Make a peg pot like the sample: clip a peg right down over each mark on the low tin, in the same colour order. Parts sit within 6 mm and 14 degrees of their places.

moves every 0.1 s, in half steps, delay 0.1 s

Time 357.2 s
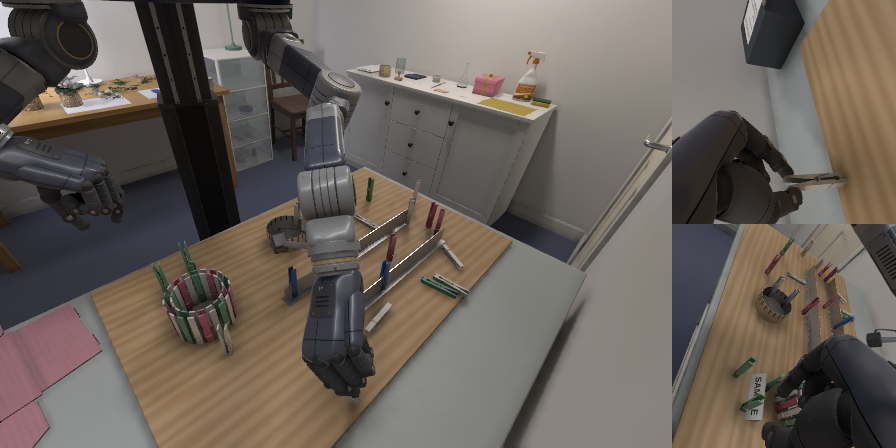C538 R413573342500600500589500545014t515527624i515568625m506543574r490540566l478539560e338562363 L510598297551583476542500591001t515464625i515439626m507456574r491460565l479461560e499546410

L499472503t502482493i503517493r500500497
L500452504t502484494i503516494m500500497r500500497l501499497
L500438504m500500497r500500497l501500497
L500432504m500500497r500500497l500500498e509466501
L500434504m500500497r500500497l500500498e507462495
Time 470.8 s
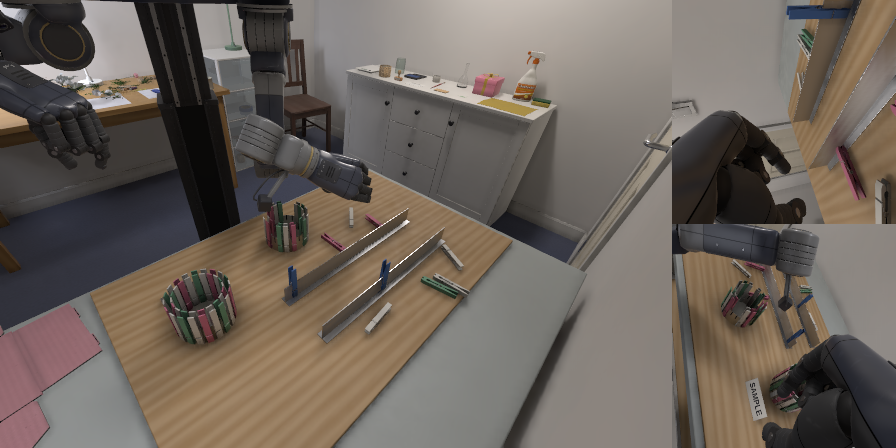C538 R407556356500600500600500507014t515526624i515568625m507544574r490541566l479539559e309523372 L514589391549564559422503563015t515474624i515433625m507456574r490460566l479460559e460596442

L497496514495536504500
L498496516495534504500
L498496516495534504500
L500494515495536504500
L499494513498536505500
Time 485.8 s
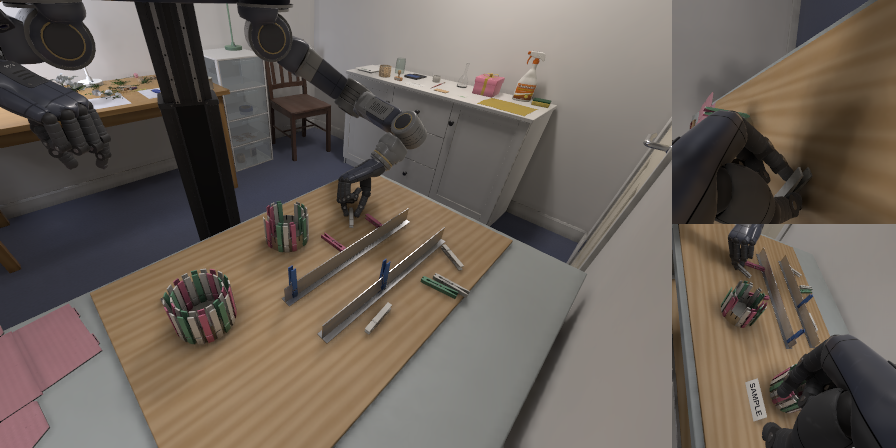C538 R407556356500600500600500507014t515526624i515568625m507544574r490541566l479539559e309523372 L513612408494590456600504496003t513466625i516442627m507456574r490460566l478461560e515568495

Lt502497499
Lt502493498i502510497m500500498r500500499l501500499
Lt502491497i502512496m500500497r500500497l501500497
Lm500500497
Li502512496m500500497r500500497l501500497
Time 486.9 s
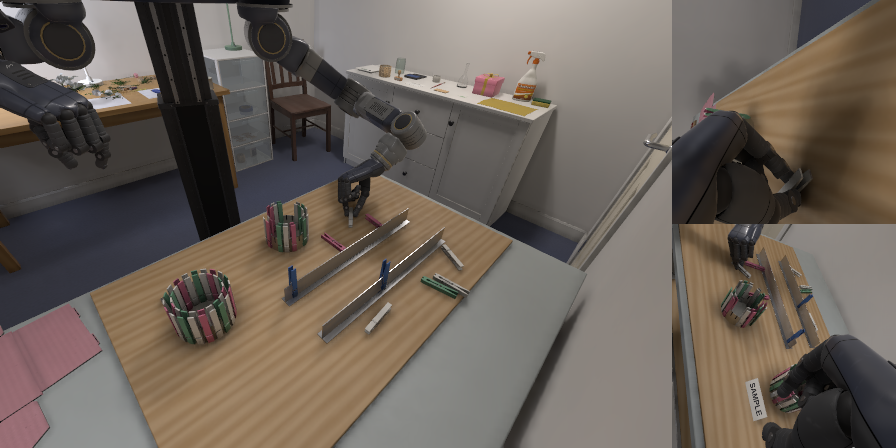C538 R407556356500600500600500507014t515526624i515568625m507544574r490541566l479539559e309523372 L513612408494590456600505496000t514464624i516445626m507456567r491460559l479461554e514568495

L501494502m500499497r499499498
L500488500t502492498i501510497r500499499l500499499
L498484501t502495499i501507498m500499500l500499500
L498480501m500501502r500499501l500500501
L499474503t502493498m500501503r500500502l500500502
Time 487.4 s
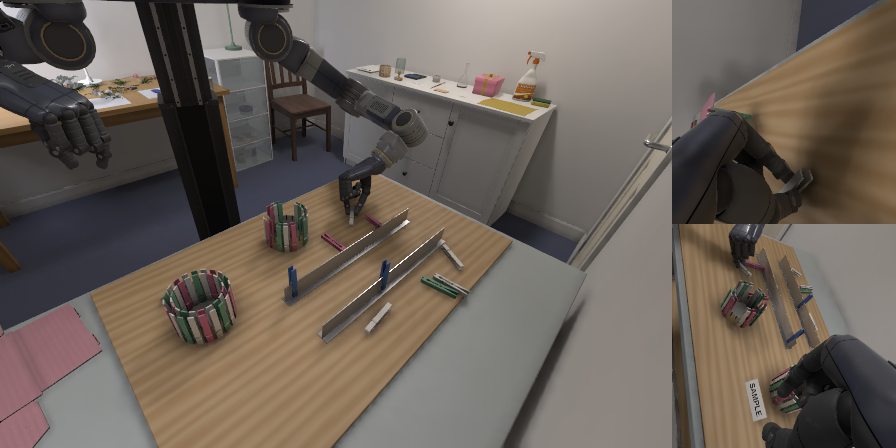C538 R407556356500600500600500507014t515526624i515568625m507544574r490541566l479539559e309523372 L513611408494590457600505496000t514465625i516445626m507455564r490459557l479459552e515568495

L499470503m500501503r500500502
L499460503
L498450501e515476500
L496454500504496500500e517474499
L493466499509492501500
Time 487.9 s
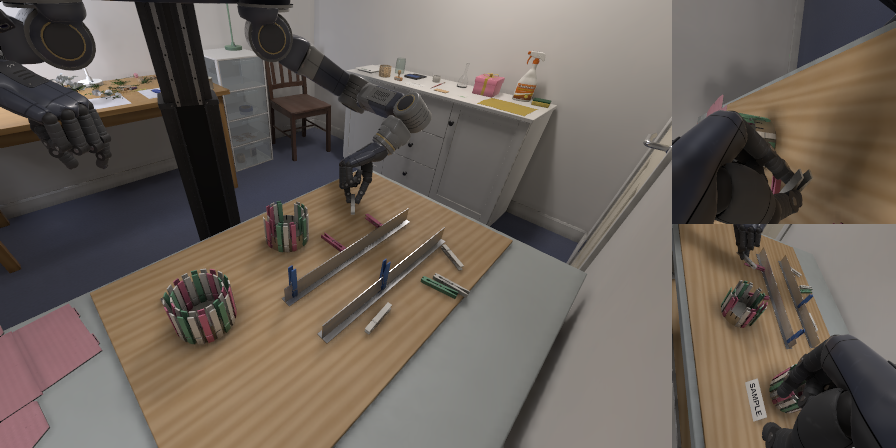C538 R407556356500600500600500507014t515526624i515568625m507544574r490541566l479539559e309523372 L513601408494590457600505496000t514465625i516445626m507456568r490458560l478459554e517564496

L492482497517488499500
L492492497524484501500
L490498496527480502500
L487498495528478504500
L487498495530476505500e519478479
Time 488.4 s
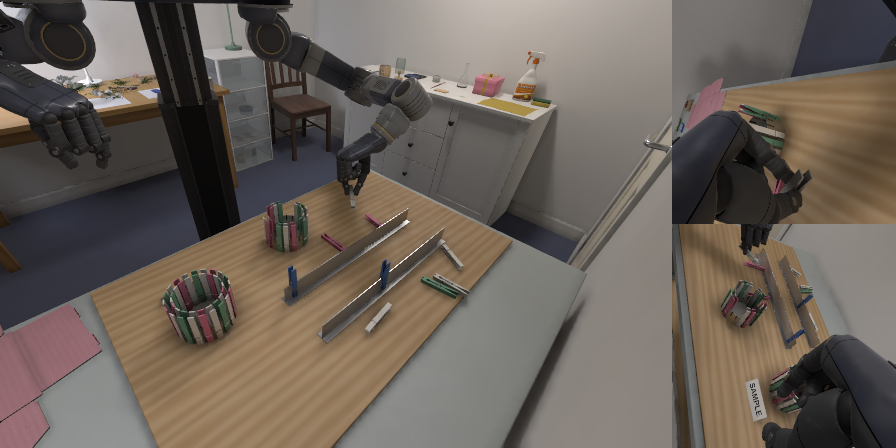C538 R407556356500600500600500507014t515526624i515568625m507544574r490541566l479539559e309523372 L512596408498596473599504510000t514465625i516445626m507456568r490458560l478459554e521559493

L490498496530476505500e520476474
L490498496528478505500e515482474
L490500496527478508500e512486473
L490500496528478510500e512488473
L490500496529478512500e511490474
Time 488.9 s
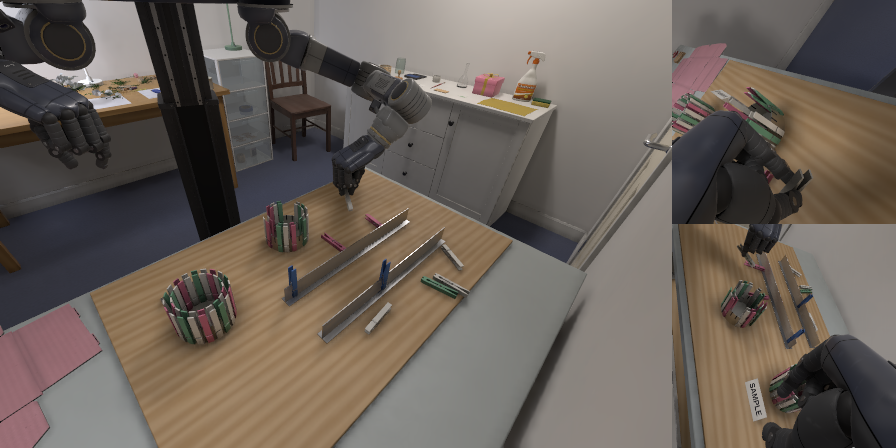C538 R407556356500600500600500507014t515526624i515568625m507544574r490541566l479539559e309523372 L508596407496600501595504532000t514465625i516445626m507456568r490458560l478459554e526554486

L491500495527478512500
L491500495525478513500
L492500497526478515500
L492500497526478515500
L492500497524478516500
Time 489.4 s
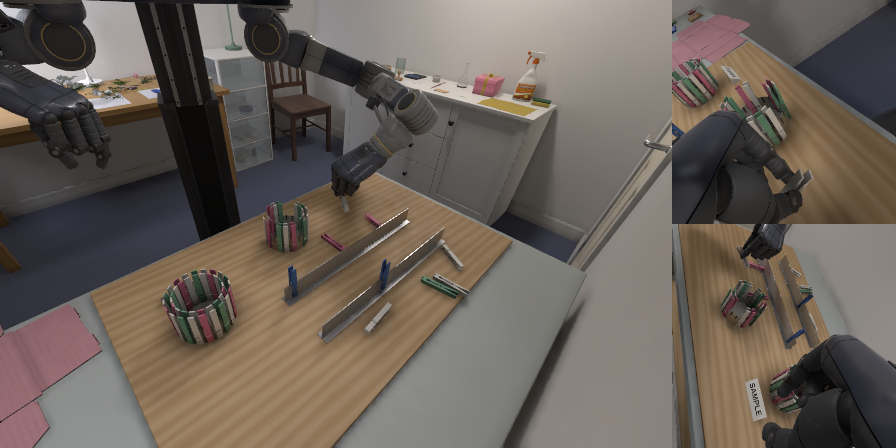C538 R407556356500600500600500507014t515526624i515568625m507544574r490541566l479539559e309523372 L506596406481595524585504553000t514465625i516445626m507456568r490458560l478459554e528552480

L492502497523478518500
L492502497523478518500t500493498r500500501l501501501e500502489
L491502499523478518500
L493502499522478521500
L493502499520478522500
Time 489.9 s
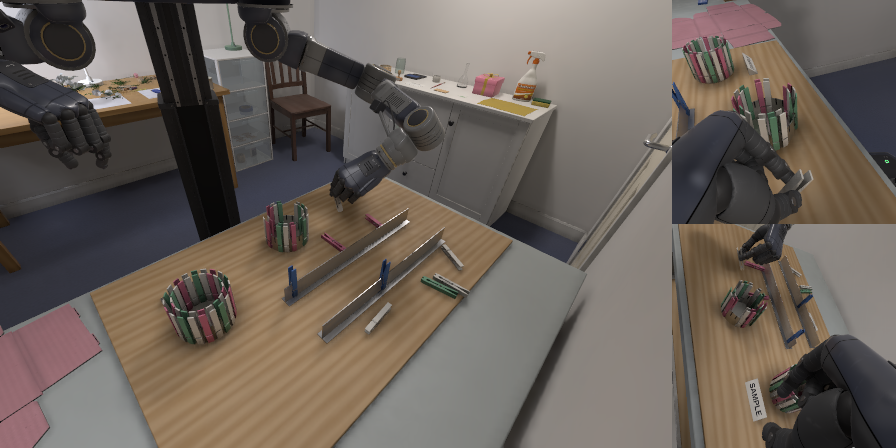C538 R407556356500600500600500507014t515526624i515568625m507544574r490541566l479539559e309523372 L503596406458582539571503570000t513465625i516445626m507456568r490458560l479460555e528554476

L493502499518476523500
L492502501518476523500
L492502501517478525500
L492502501515478526500e492518506
L494504501515480524500
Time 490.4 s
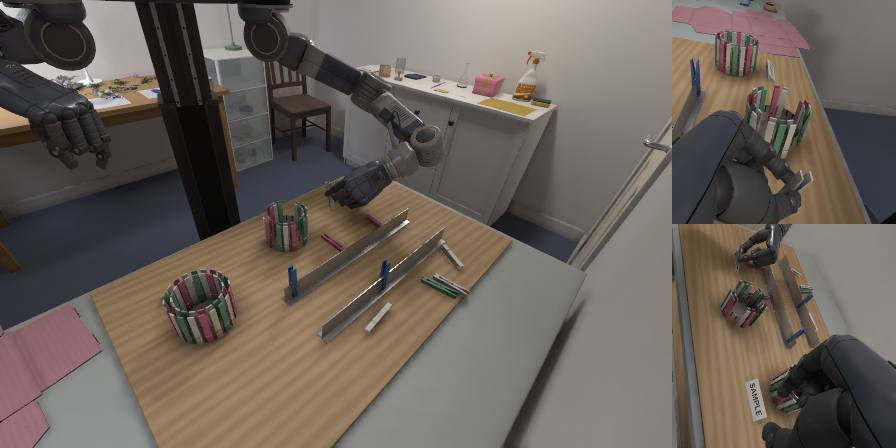C538 R407556356500600500600500507014t515526624i515568625m507544574r490541566l479539559e309523372 L500597405433562540553503585000t513465625i516445626m507456568r490458561l479460555e525560477

L494504501511482521500
L494502501507486517500
L496500502505490511500
L497498503502494506500
L499498503501498502500
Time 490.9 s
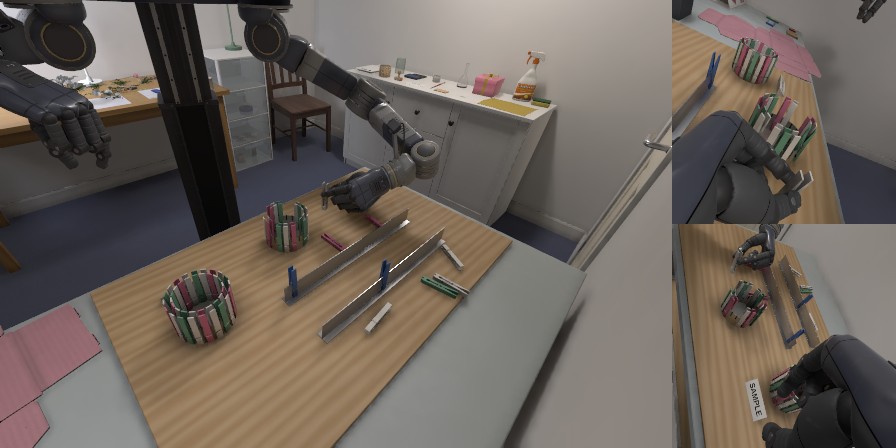C538 R407556356500600500600500507014t515526624i515568625m507544574r490541566l479539559e309523372 L498597405417544534539502592000t513465625i516445626m507456568r490458561l479460555e522564480

L498500501
hold
hold
L498498501504492498500t502493498
L498500501506484498500
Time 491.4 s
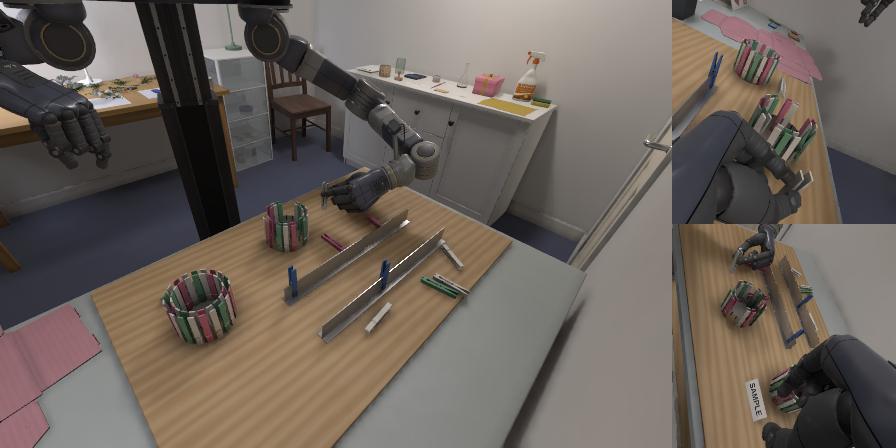C538 R407556356500600500600500507014t515526624i515568625m507544574r490541566l479539559e309523372 L498597404416544533538502593000t513465625i516445626m507456568r490458561l479460555e522565481

L498510501504488498500
L499520503
L498522501
L498520501e500500496
L498514501
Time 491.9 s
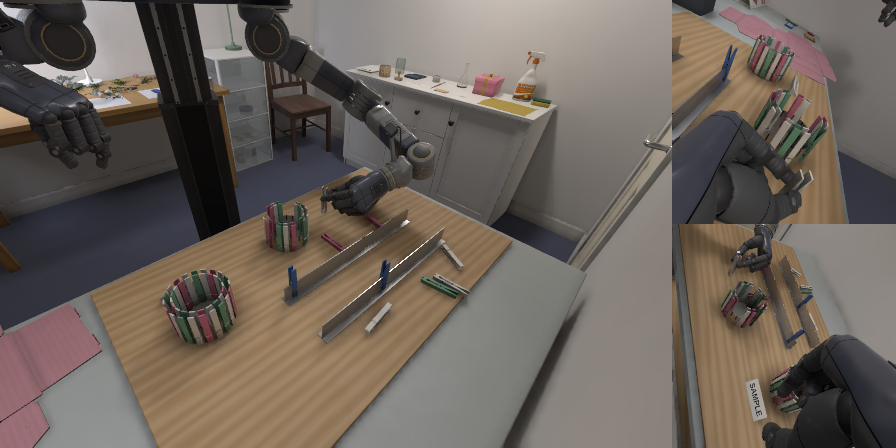C538 R407556356500600500600500507014t515526624i515568625m507544574r490541566l479539559e309523372 L498600404415544528531499595000t514465625i516445626m507456568r490458561l479460555e520567483

L499510503
L499506503
L499504503
hold
Lt502495499i501505499
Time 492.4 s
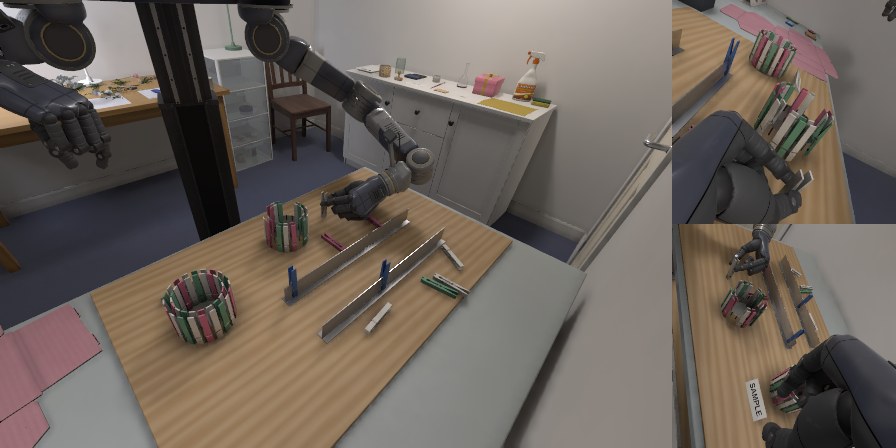C538 R407556356500600500600500507014t515526624i515568625m507544574r490541566l479539559e309523372 L498603404415544528531499595000t514465625i516445626m507456568r490458561l479460555e520567482

Lt500498500i500502500
Lt500501500i500499500
Lt500502500i500498500
Lt500503499i499496500
Lt500503499i499494500
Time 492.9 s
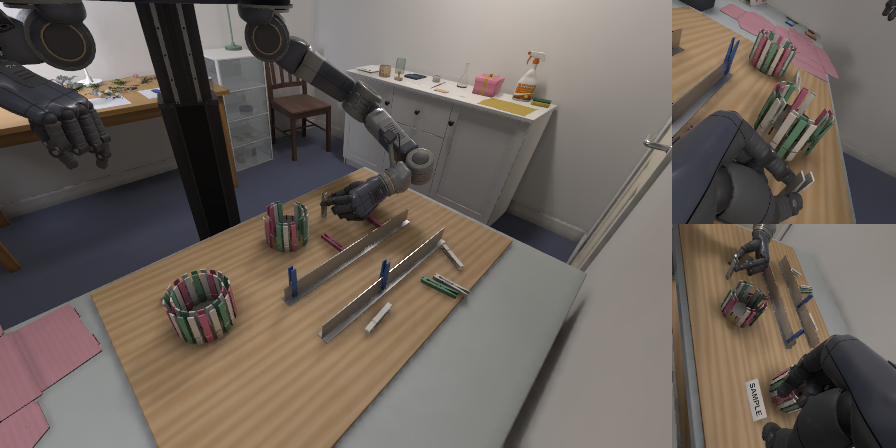C538 R407556356500600500600500507014t515526624i515568625m507544574r490541566l479539559e309523372 L498603404415544528531499595002t514468625i516446626m507456568r490458561l479460555e520567482

Lt501511500i498481499m500500503r500500502l500500502
Lt501512500i498477499m500500505r500502503l500501502
Lt501507500i499485499m500500502r500502503l500501503
Lt500501500i500497499m500500502r500501503l500500502
L500498500t501498500m500500502l500500502
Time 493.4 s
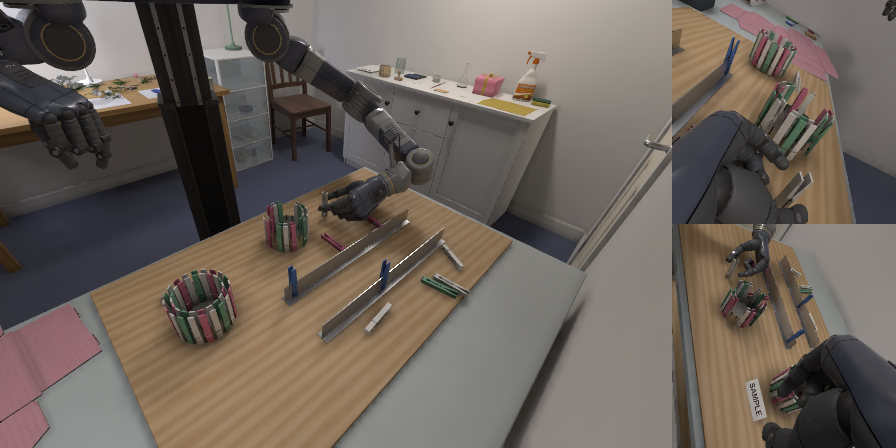C538 R407556356500600500600500507014t515526624i515568625m507544574r490541566l479539559e309523372 L498603404415544528531499595024t514479624i514425626m507456571r490460564l479461558e520567482

L507494497
L516490496t500495500i500505500m499500502r500500501
L522488495t500496499i500504499
L522484495t500492499i501508499m500500498r500499498l501499498
L514476496t500499500i500502500m500500501r500499500l501500500
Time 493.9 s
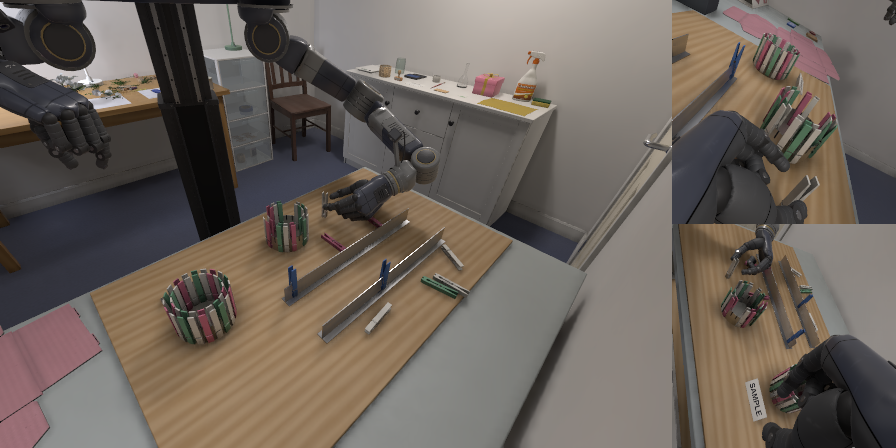C538 R407556356500600500600500507014t515526624i515568625m507544574r490541566l479539559e309523372 L501602403415544528531499595016t515475624i515431625m506457574r490460566l478461559e521565480

L504468500t500497500i500504500m500500499r500500499l500500499
L497454503t500501500i500500501m500500501r500500501l500500501
L497442503500498500500t500502500i500499500m500499501l500500501e511476515
L497448503498494496500
L497462503499490492500
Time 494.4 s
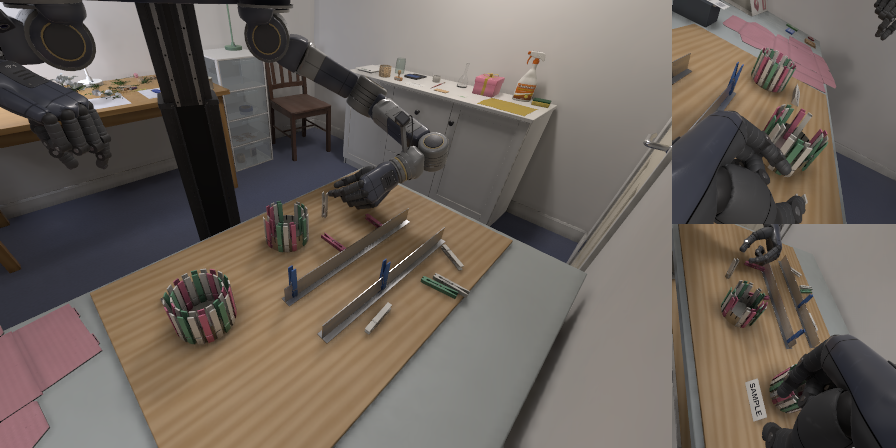C538 R407556356500600500600500507014t515526624i515568625m507544574r490541566l479539559e309523372 L503591403415544528531499595012t515472624i515433625m506457573r490460565l479461559e523561482

L497478503496482486500
L494490507495476483500
L493496509496474480500
L492496508497472477500e477494560
L492496508499470477500e476490560
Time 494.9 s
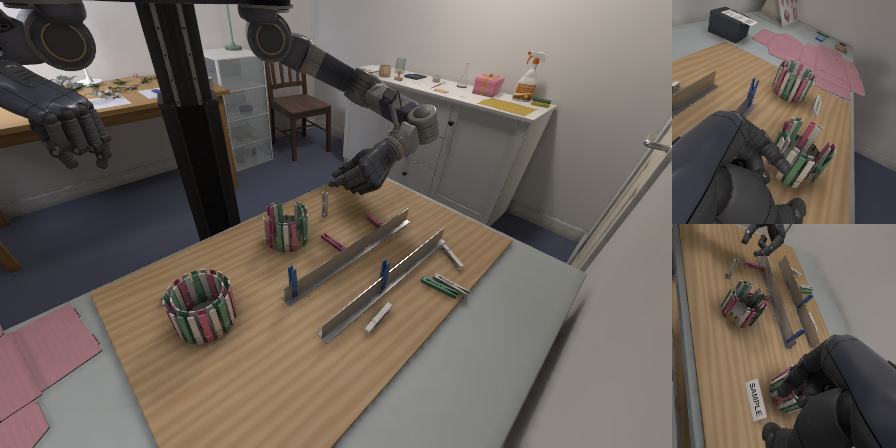C538 R407556356500600500600500507014t515526624i515568625m507544574r490541566l479539559e309523372 L502586403418556512513499599015t515474624i515433625m506456574r490460566l479461559e520560494

L492496508500470478500e474490557
L492496508501470478500e477486553
L492498506502470475500e479480548
L492496506503470477500e481474543
L492496506504470479500
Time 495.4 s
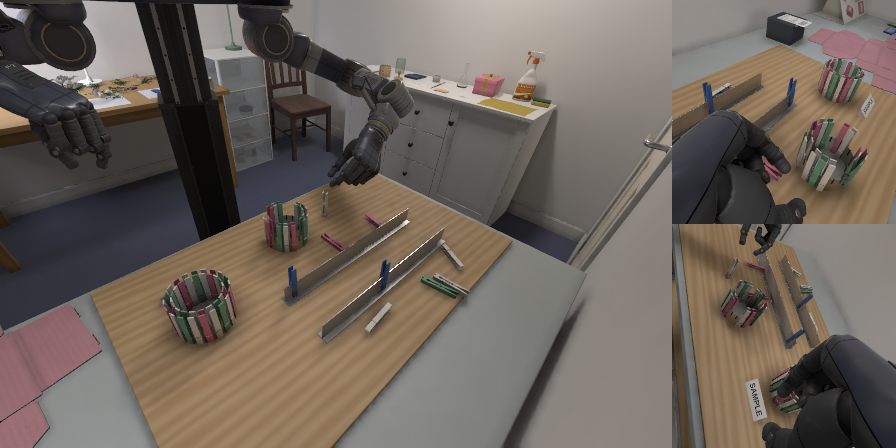C538 R407556356500600500600500507014t515526624i515568625m507544574r490541566l479539559e309523372 L501586404433573490484499599015t515474624i515432625m506456574r490460566l479461559e514556510

L492498506506470478500
L492498506508470477500
L489498505510470478500
L489498505510470478500
L491498504511470480500
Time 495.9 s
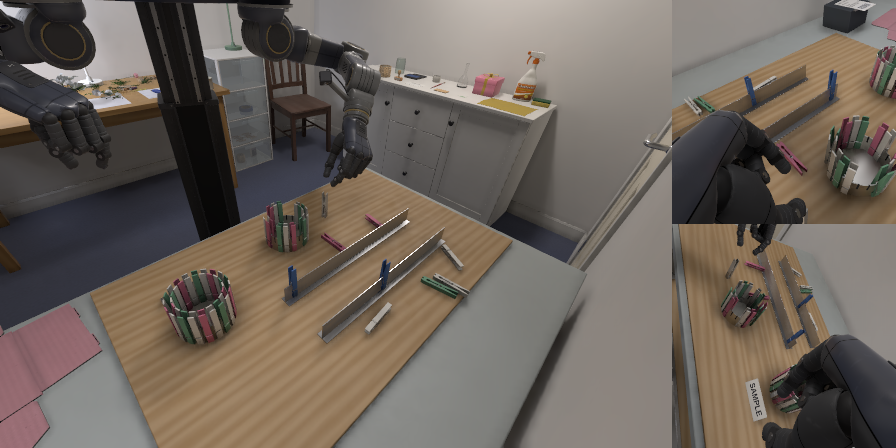C538 R407556356500600500600500507014t515526624i515568625m507544574r490541566l479539559e309523372 L500586404454587479457499590015t515474624i515432625m506456574r490460566l479461559e512545518

L493496503511470480500
L493498503514470481500
L492498501514470481500
L494498501516468482500
L494498501517468484500
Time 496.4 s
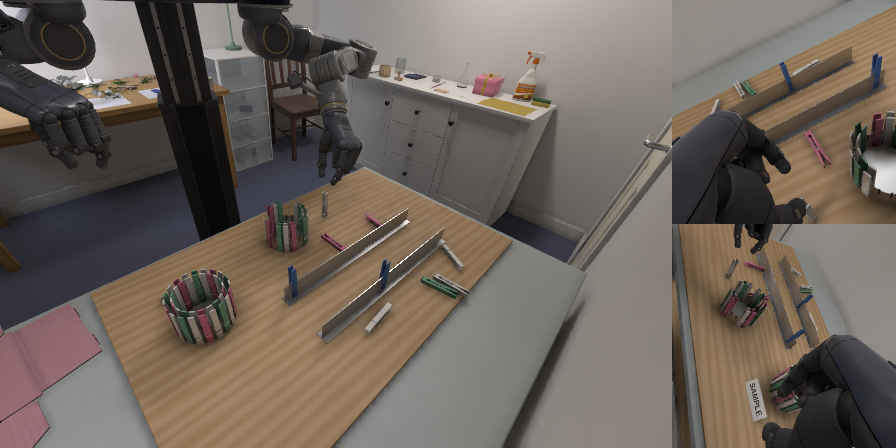C538 R407556356500600500600500507014t515526624i515568625m507544574r490541566l479539559e309523372 L498586405477595480433499575015t515474624i515432625m506456574r490460566l479461559e519544510

L494498501517470484500
L494498501520470485500
L492500501519472488500e530488376
L492500501517474489500e521476387
L496500502514480492500e512472415
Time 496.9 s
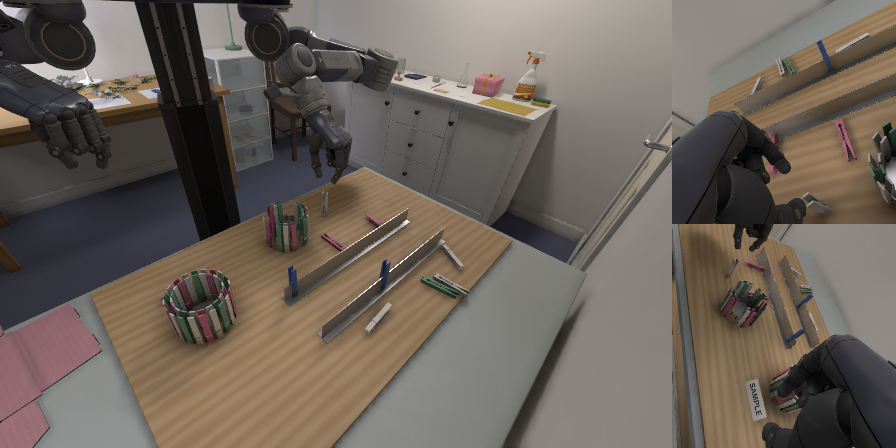C538 R407556356500600500600500507014t515526624i515568625m507544574r490541566l479539559e309523372 L497586405495600492415500553015t515474624i515432625m506456574r490460566l479461559e530544480

L496498502511488495500e506476443
L499500503506494498500
L499500503
L499500503
hold
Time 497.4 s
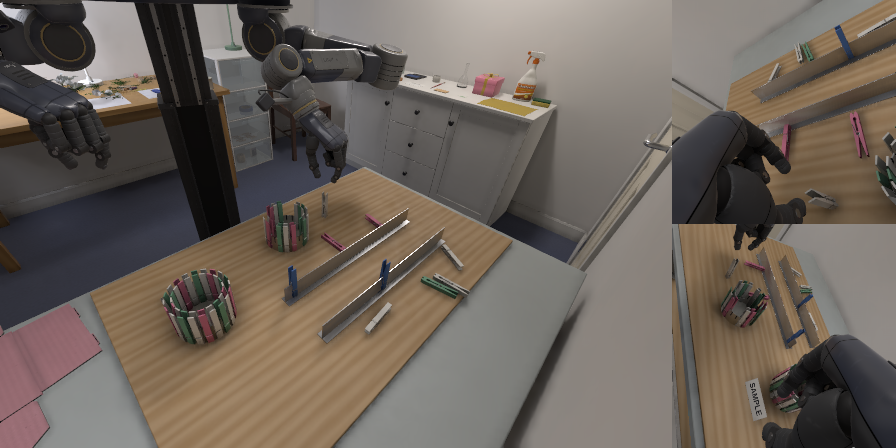C538 R407556356500600500600500507014t515526624i515568625m507544574r490541566l479539559e309523372 L497586406500600500410500543015t515474624i515432625m506456574r490460566l479461559e532540467

hold
hold
L499518503500496500500e502488495
L498538505500494500500e502482490
L500544504e499494494
L502542504t500497500i500503500
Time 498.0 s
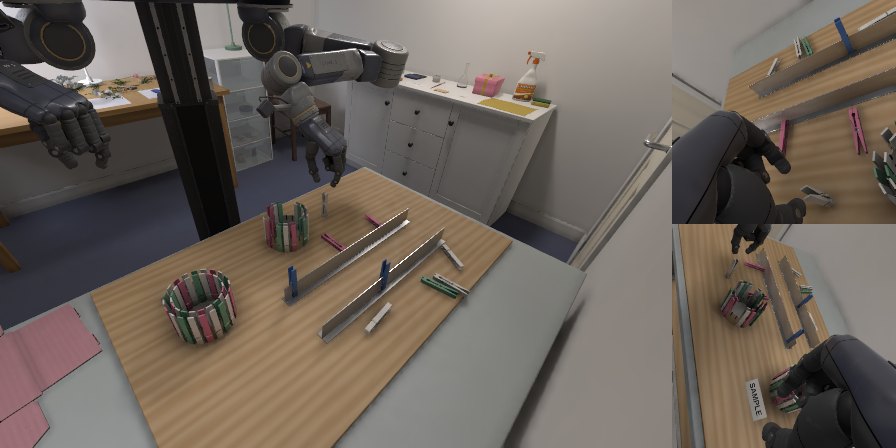C538 R407556356500600500600500507014t515526624i515568625m507544574r490541566l479539559e309523372 L496590406500600500409500541015t515474624i515432625m506456574r490460566l479461559e532538466

L499532503500500500500t500496500i500504500
L499520503
L499510503t500497500i500504500
Lt500497500i500504500
Li500504500
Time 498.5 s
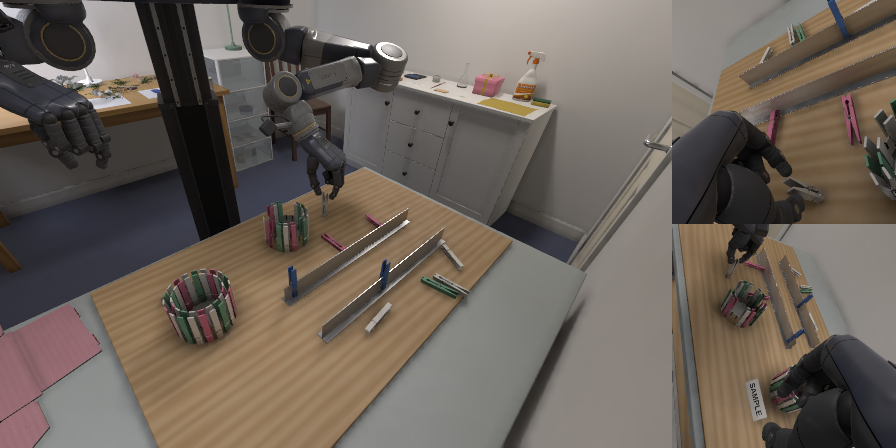C538 R407556356500600500600500507014t515526624i515568625m507544574r490541566l479539559e309523372 L497598406500600500409500541009t515470624i516437625m506456574r490460566l479461559e532540467

Lt500497500i500504500
Lt500497500i501504500
L500496500t500497500i501504500
L500486500t500498499i500503499
L501472502t501492497i501509496m500500498r500500498l500500498
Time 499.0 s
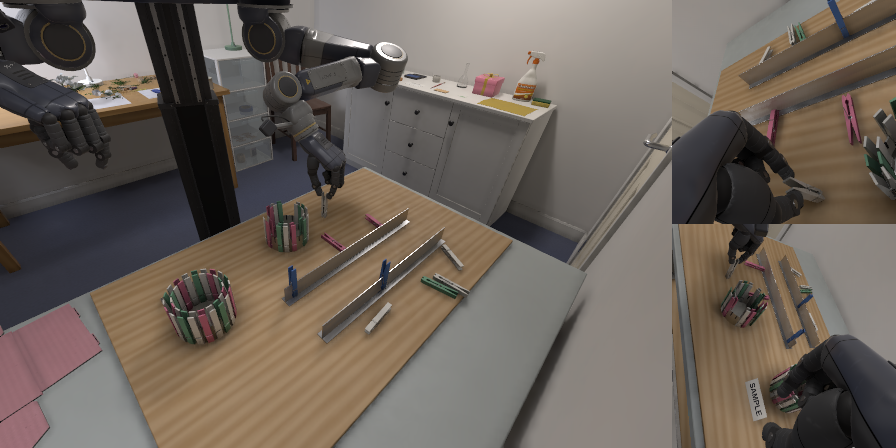C538 R407556356500600500600500507014t515526624i515568625m507544574r490541566l479539559e309523372 L497597406500600500409500541003t515467624i516442626m506456574r490460566l479461559e532540467

L499452503500506500500t501485495i502515494m500500497r500500497e503474503
L498436501500512500500t502483494i503515494m500500497l501500497e506462508
L493432499499522498500m500500497r500500497e506458515
L485438495499530498500i503515494m500500497r500500497l501499498
L476452490499534498500t502485495m500500497r500500497l500500498
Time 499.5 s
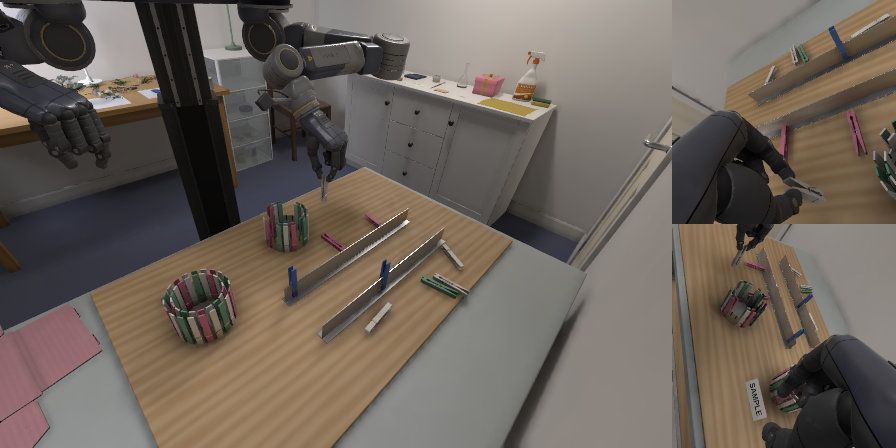C538 R407556356500600500600500507014t515526624i515568625m507544574r490541566l479539559e309523372 L496584406501600500413501549000t515465623i517443625m506456571r490460562l479461556e533533468

L472466486499536498500m500500497r500500497l500500498
L469482483497536499500
L464494483497538499500m500500497r500499497l500499498e500494500
L462500481498538501500e498496496
L462500481498538501500m500500497r499499498l500499498
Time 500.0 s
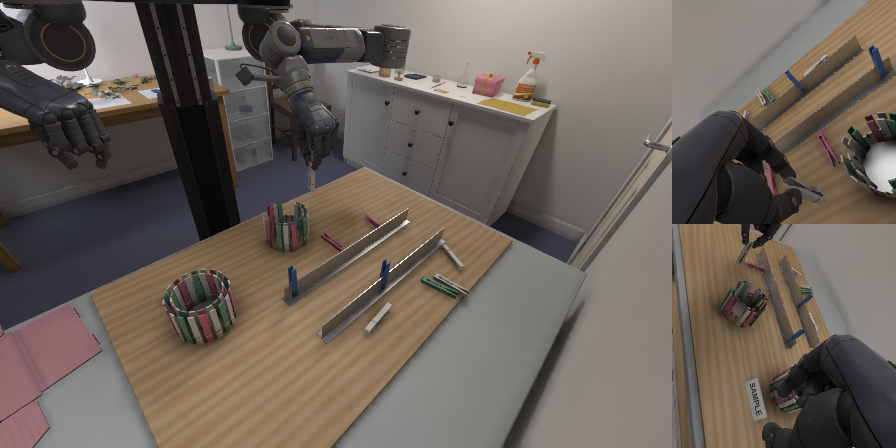C538 R407556356500600500600500507014t515526624i515568625m507544574r490541566l479539559e309523372 L487576401502600498438503578000t515464623i518443625m506456566r491459558l479460553e533528469

L464500483497536499500
L464500483497536499500
L466500482498534501500m500499499r500498499l500499499
L470498485498532501500
L476498490497524499500e503496501
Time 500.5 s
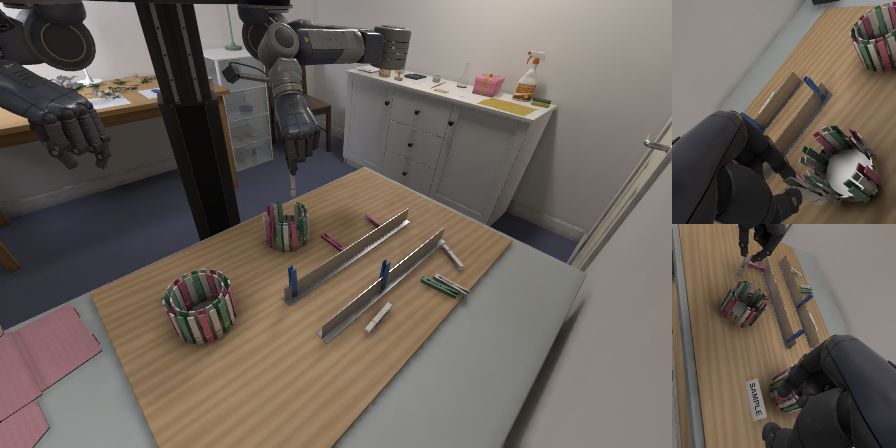C538 R407556356500600500600500507014t515526624i515568625m507544574r490541566l479539559e309523372 L479577396502600497464504593000t515464623i518443625m506455563r490458556l478459551e533529468

L484500494498516501500
L490500498
L496498502500502500500t503485495
hold
hold
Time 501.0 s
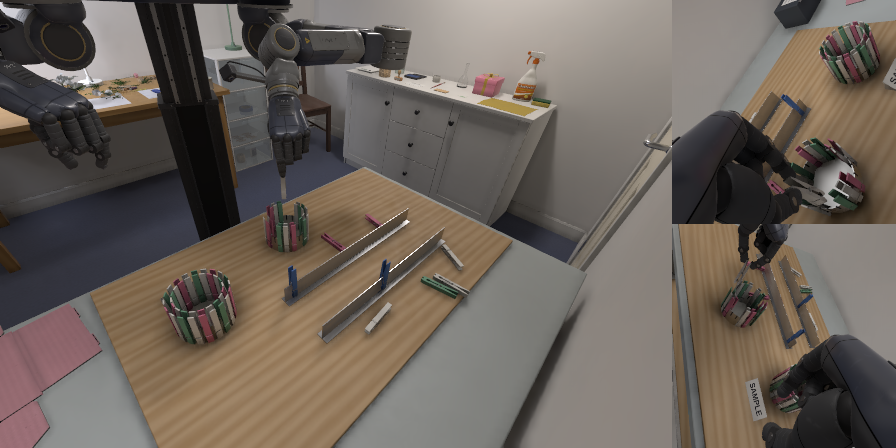C538 R407556356500600500600500507014t515526624i515568625m507544574r490541566l479539559e309523372 L475577394501600496478505597000t516464623i518443625m506455563r490457556l478458551e533529467

L501500502
hold
L501502502
L503506503499502498500
L504520505
L502544504
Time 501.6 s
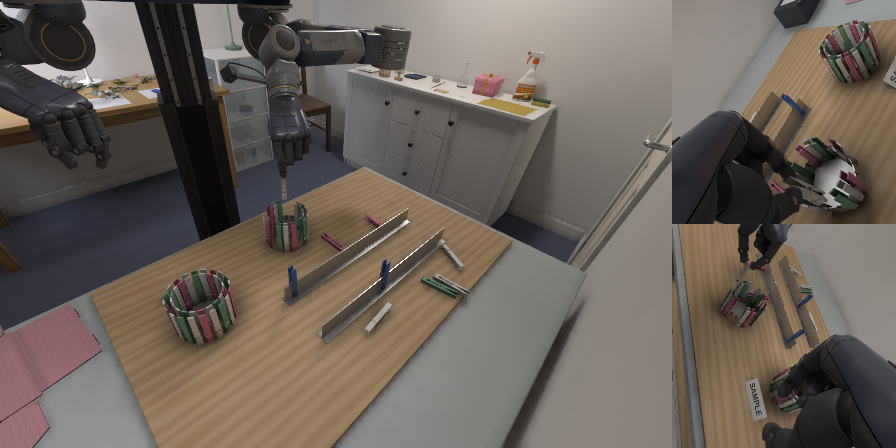C538 R407556356500600500600500507014t515526624i515568625m507544574r490541566l479539559e309523372 L475577394502600495478505597000t516464623i518443625m506455563r490457556l478458551e533529468

L499556503498498501500
L499556503e494532502
L499550503500496500500
L496546502t503486495
L496538502500498500500
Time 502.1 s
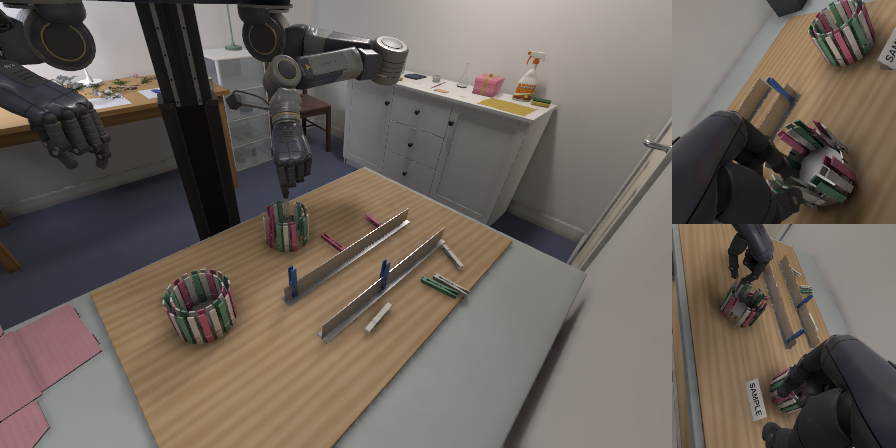C538 R407556356500600500600500507014t515526624i515568625m507544574r490541566l479539559e309523372 L475591394502600495477505597000t516464623i518443625m506455563r490457556l478458551e532538469

L499526503499498498500
L501514502e494528507
Le484554520
L501502502e475574528
Le467582529
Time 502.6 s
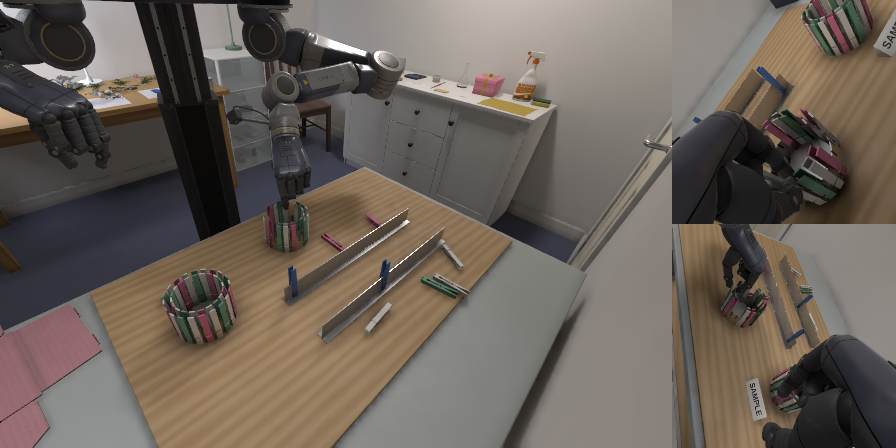C538 R407556356500600500600500507014t515526624i515568625m507544574r490541566l479539559e309523372 L475597394503600495476506597000t517464623i518443625m506455563r490457556l478458551e530548471

Le462580527
Le456578525
Le450576521
Le445572519
Le440568517
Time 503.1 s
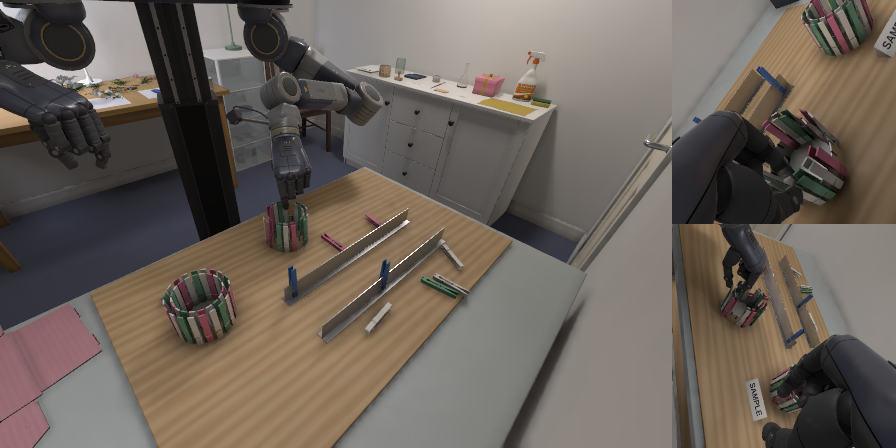C538 R407556356500600500600500507014t515526624i515568625m507544574r490541566l479539559e309523372 L475597394502600495476506597000t517464623i518443625m506455563r490457556l478458551e519569478

Le436566514
Le432562509
Le429558506
Le425552503
Le422546500
